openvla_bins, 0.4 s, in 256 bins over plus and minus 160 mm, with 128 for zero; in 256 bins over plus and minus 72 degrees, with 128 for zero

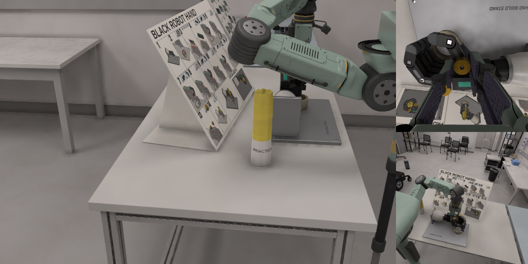R 340 -218 1463, 2 90 43, -18 42 -89, 24. Base. Camera 609, -2 -90 -43

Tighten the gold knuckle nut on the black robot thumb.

128 128 127 128 160 143 0 128 128 128
